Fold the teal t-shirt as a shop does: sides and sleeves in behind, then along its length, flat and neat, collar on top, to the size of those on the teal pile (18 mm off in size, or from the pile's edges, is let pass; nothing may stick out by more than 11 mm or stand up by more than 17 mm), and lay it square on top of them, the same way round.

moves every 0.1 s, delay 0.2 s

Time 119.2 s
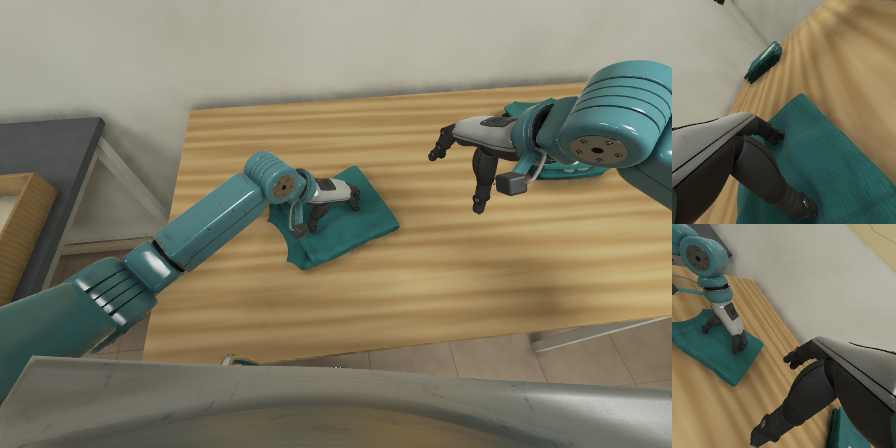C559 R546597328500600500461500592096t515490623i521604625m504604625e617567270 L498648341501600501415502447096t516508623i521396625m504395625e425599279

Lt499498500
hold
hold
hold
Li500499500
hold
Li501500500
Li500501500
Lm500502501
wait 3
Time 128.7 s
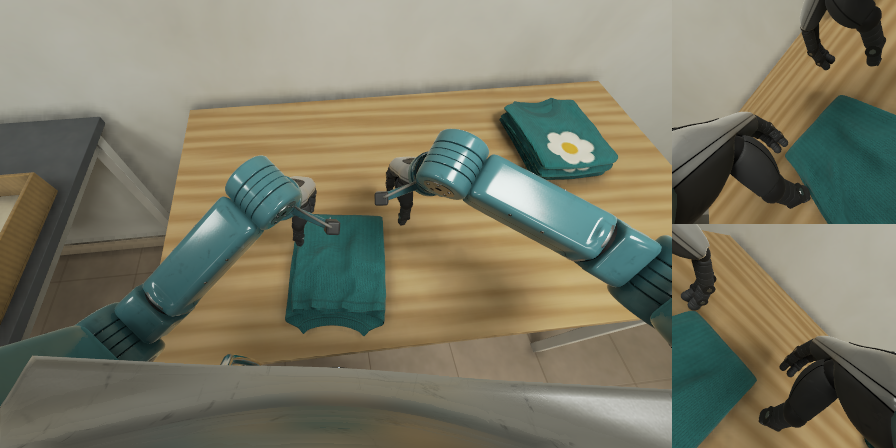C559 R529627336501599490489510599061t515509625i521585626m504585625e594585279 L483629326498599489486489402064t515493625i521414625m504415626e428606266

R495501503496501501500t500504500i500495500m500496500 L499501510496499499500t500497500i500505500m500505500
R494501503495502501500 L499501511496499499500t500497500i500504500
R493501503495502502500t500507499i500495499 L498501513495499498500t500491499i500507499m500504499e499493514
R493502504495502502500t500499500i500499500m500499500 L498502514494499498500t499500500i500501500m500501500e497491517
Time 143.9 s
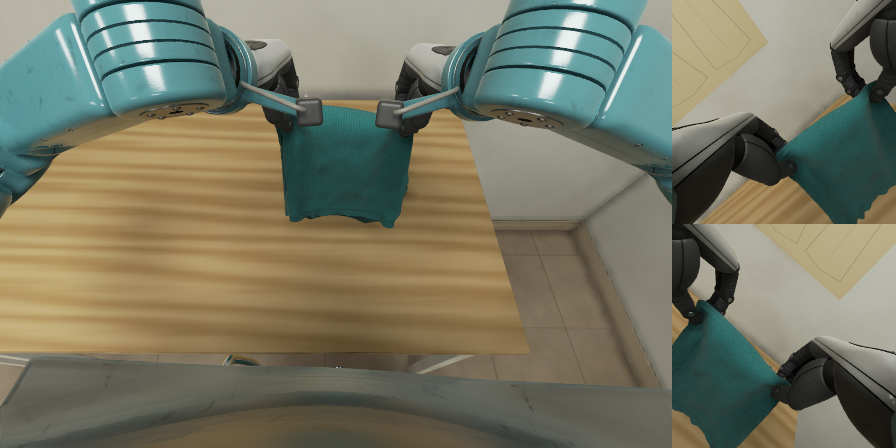C559 R521571329490598519497481598004t515540624i521559625m504560626e592559295 L483571331510598518491519402004t516458623i521439625m504440625e408559304

B501489501
hold
hold
hold
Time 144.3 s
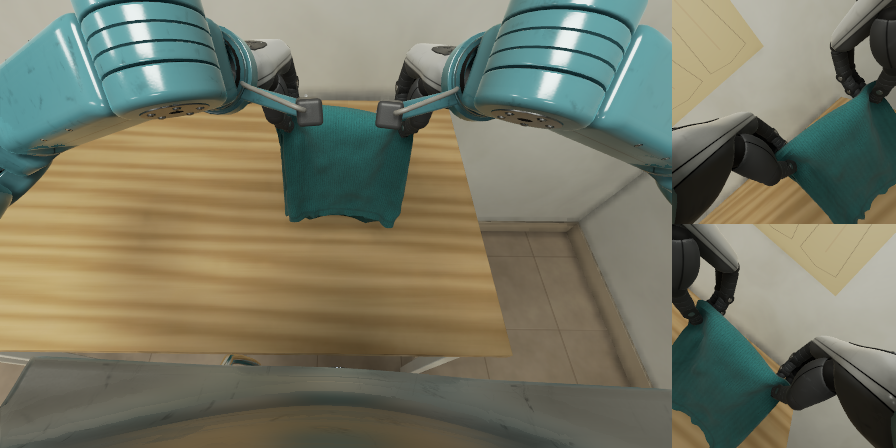C559 R521571329490598519497481598004t515540624i521559625m504560626e593559295 L483571331510598518491519402004t516458623i521439625m504440625e409559304

hold
hold
hold
hold
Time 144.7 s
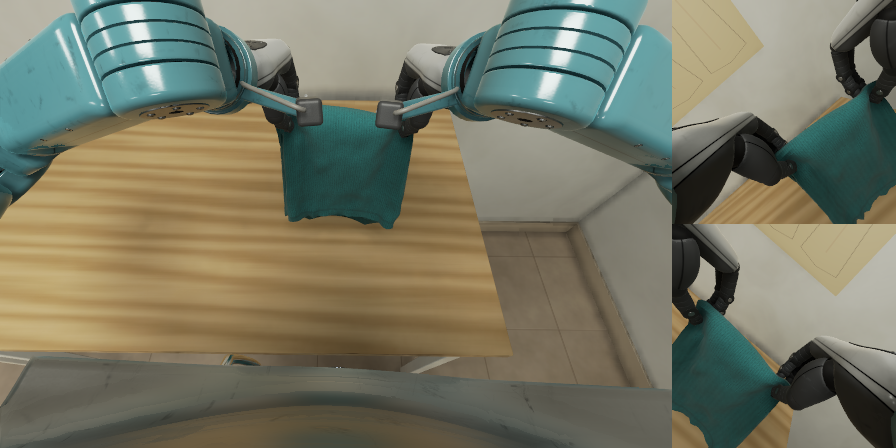C559 R521571329491598519497481598004t515540624i521559625m504560626e594559295 L483571331510598518491519402004t516458623i521439625m504440625e409559304

hold
hold
hold
hold
hold
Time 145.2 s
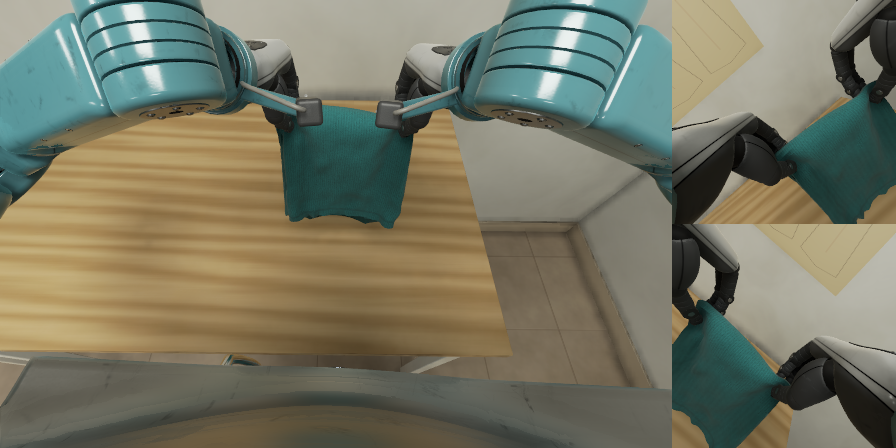C559 R521571329491598519497481598004t515540624i521559625m504560626e594559295 L483571331510598518491519402004t516458623i521439625m504440625e409559304

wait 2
R501500505501500500500 L500500505501500500500
R501499510 L501499510
R501499514502500500500 L502499514502500500500
R501498517503500500500 L502499516503500500500
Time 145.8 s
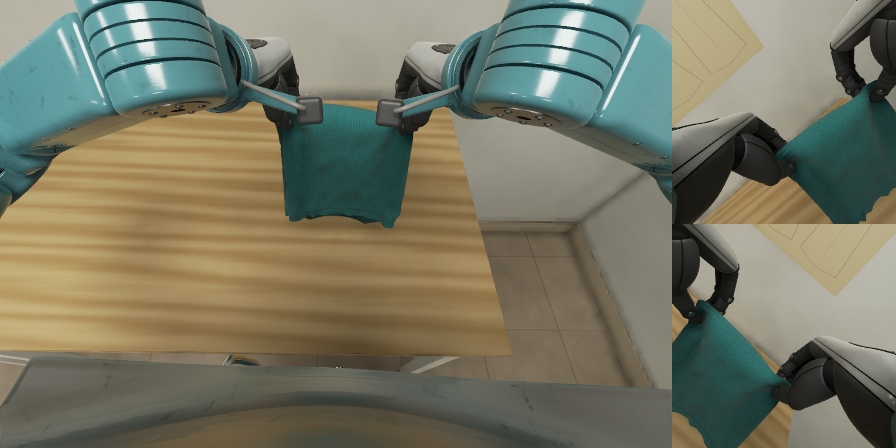C559 R521571330490598519497480598004t515540624i521559625m504560626e594559295 L483571331510598519491520402004t516458623i521439625m504440625e409559304

R502499519503500500500 L502499519503500500500
R502499521503500500500 L501498521503500499500
R503499524504500500500 L502499524503500499500
R503498525504500500500 L502499526504500500500
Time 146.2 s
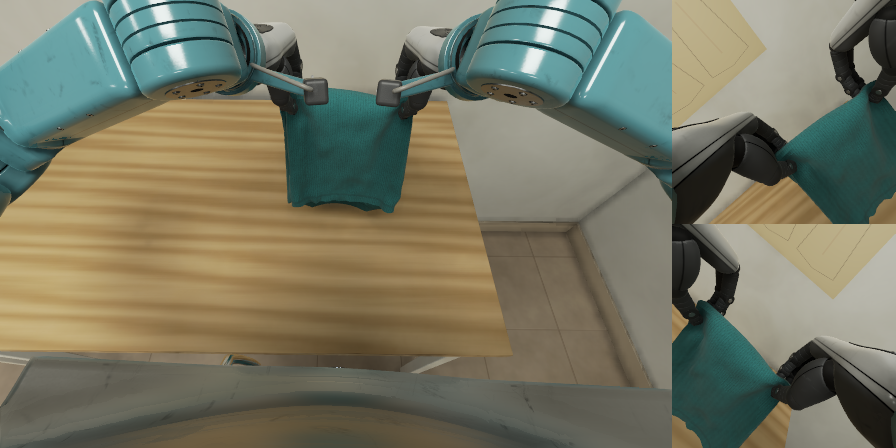C559 R522570339491597523497477597004t515540624i521559625m504560626e594558295 L484570340510597522491523403004t516458623i521439625m504440625e409558304

R502498527504500500500 L503499527504500500500
R502498529505500500500 L503499529505500499500
R502500531505500500500t502519492i499486494m500492496e500497501 L503500531505500499500e502497502
R503500533505500500500t502517494i499487496m500493497 L503500532505500500500t501482492i499516494m500508496
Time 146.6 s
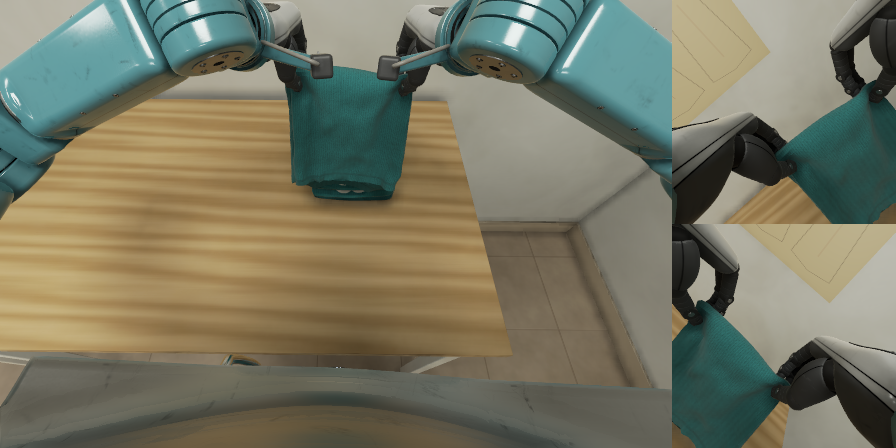C559 R523570350491596528497472596004t515540624i521559625m504560626e594558295 L485570351511596527491528404004t516458623i521439625m504440625e410558304

R504499534505500500500t502521491i499485494m500492496 L503499533505500500500t502478490i499518493m500509496
R503500534506499500500t503525489i499482493m501490496 L503500534506500500500t503475487i499521491m500510495
R503500534506499500500t504528486i499479491m501489495 L502500535506500499500t504472485i499524490m501512495
R503501534506500500500t504532483i499477489m501487494 L503500534506500499500t504469482i499526488m501513494
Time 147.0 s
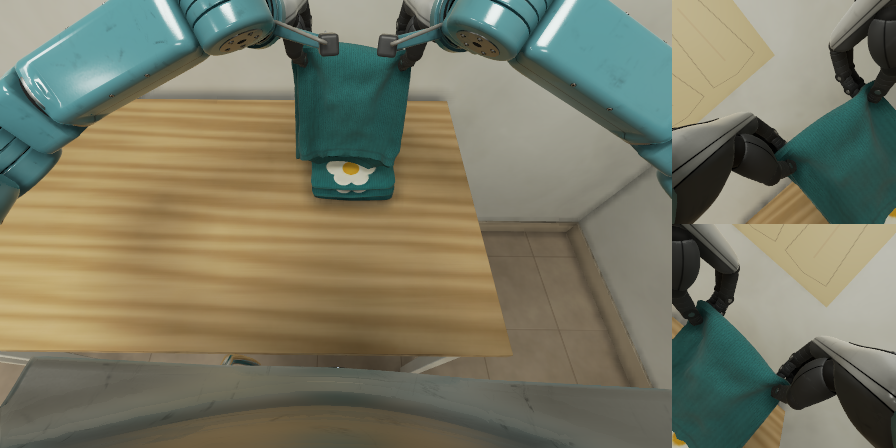C559 R524570365491594534496465594004t515541624i521559626m504560626e593557296 L486570366511594534491535407003t516458623i520439626m504440625e412557305

R503500534506500500500t505535481i499474488m501486493 L503500534506500499500t504467481i498527487m501514493
R503501534506500500500t505536479i498473486m501485492 L503501534506500500500
R502501534506500500500e490497505 L503501533506500500500e511497504
R502501533506500501500 L502501532506500500500i498528487e511496504
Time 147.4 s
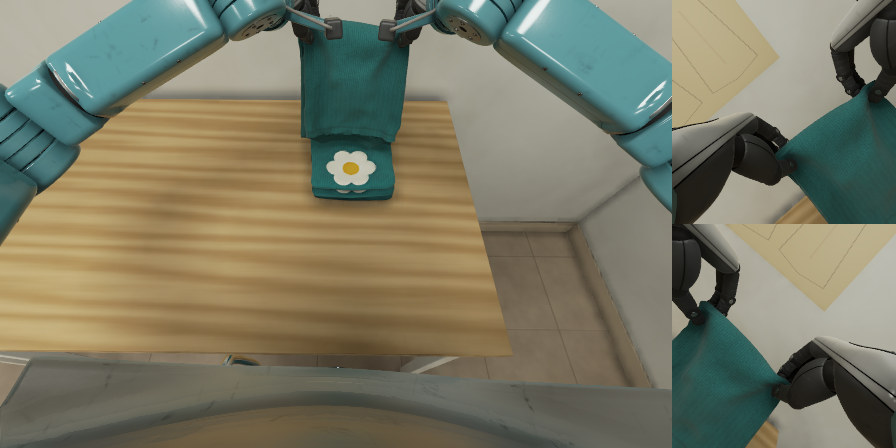C559 R526570380491590542496458591003t515542623i520560626m504560626e590558297 L488570381511590541492542410003t517457623i523439626m504440625e416558307

R502501531505500501500 L502501531505500499500
R502502529505500500500i497473487m500484492 L502502530505500499500
R502503528505500500500 L501503528505500500500
R501504526504500500500 L501505526504500500500
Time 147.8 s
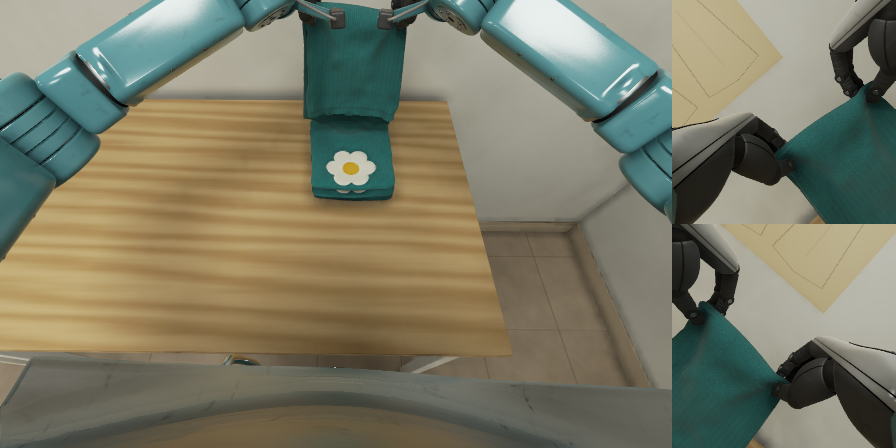C559 R526571394491587548496452587003t516542623i522559626m505560626e585557300 L489571395511587548492549413002t516457622i521438626m504440625e422557308

R501505524504500500500t505536479 L501505524503500500500m501514493
R501505522504500500500i498472486 L501505522503500500500
R501506519503500500500 L501505519504500500500
R501505517503500500500 L501505517t503473485i499525489m501512494
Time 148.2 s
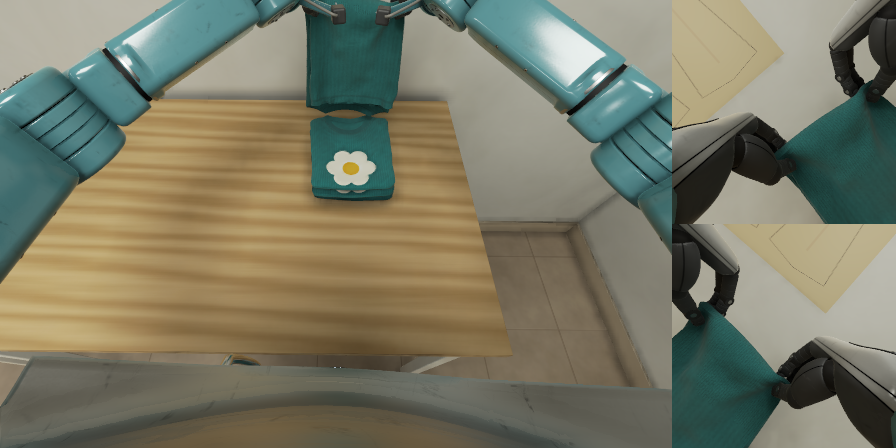C559 R527572404491585552496447585003t515542623i522560626m503560626e578556302 L489572405511585551492552415002t516456622i521438626m503440625e429556310

R501504514t505533482i499474488m502485493 L500504514502500499500t502479490i499520492m501509496
R500503511502501500500t504527487i499478491m502488495 L500503511502500500500t501487495i500515495m501507498
R500501507t503520491i500483493m501490495 L500502506m501506497
Rt502517494i500486495m500491496 Lm501507497
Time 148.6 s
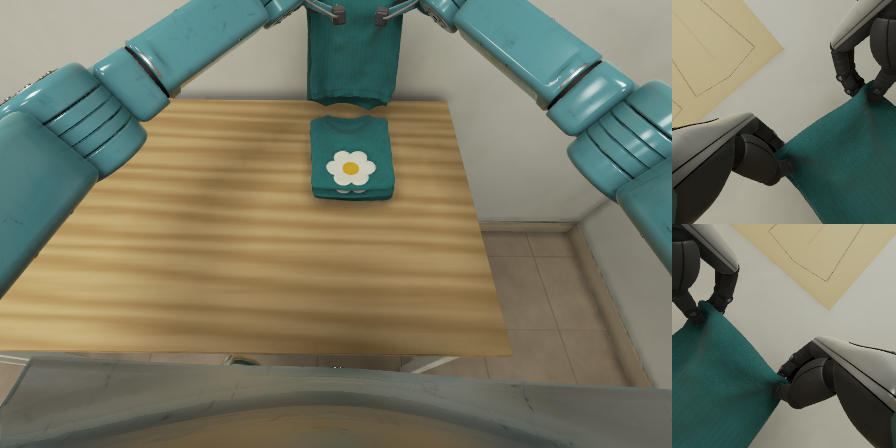C559 R527575412491583555496444583003t515542623i520560626m504560626e572556304 L489575413512583555492556417002t516457622i519438626m503440625e435556311

hold
Lt501485494
Rm501491496 L500500500
Rt502518492i499485494
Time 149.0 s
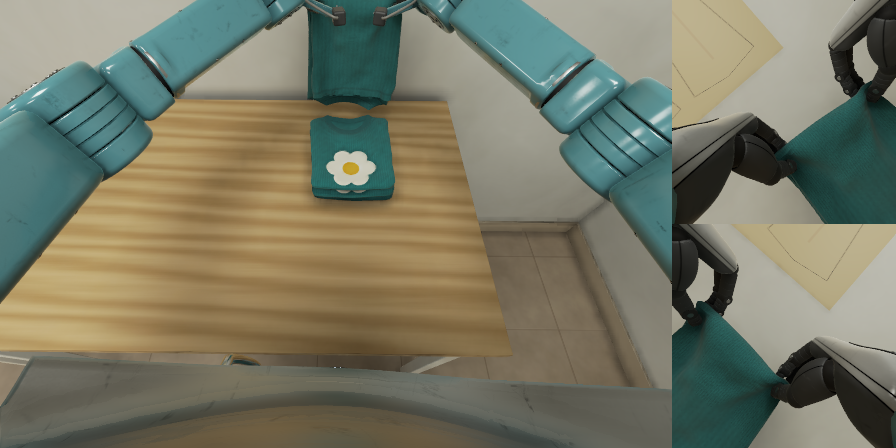C559 R527575414491582556496443582004t515541624i522559626m503560626e570555304 L489575415511582555491556418003t516458623i520439626m504441626e436555311

hold
hold
Ri498486495
hold
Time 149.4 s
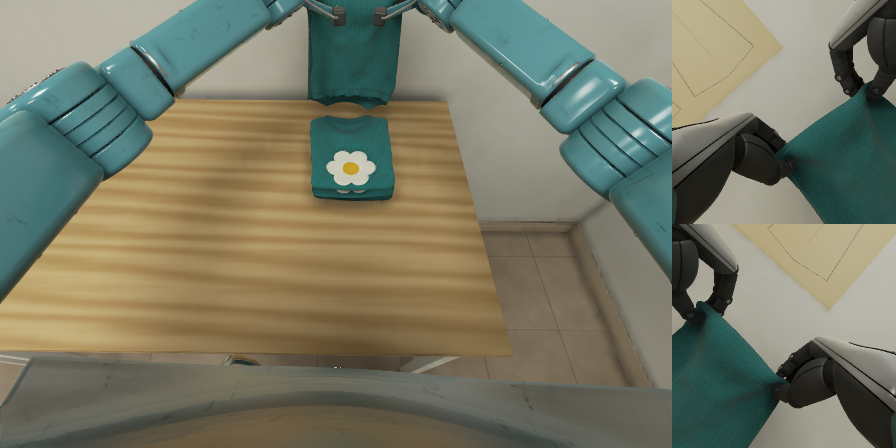C559 R527575414491582556496443582004t516541624i522559626m504560626e570555304 L489575415511582555491556418003t516458623i520439626m504441626e436555311

hold
hold
hold
hold
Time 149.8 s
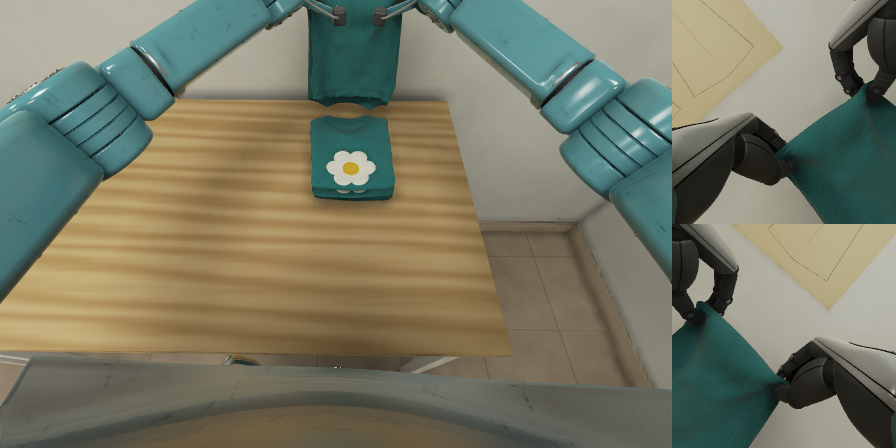C559 R527575414491582556496443582004t515541624i521559626m504560626e570555304 L489575415511582555491556418003t516458623i520439626m504441626e436555311

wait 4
R500502502501499500500 L500502502501500499500
R500505503 L501504504502500499500
R500507505502500500500 L501506505503499500500
R500507506503500500500 L501507505503499500500
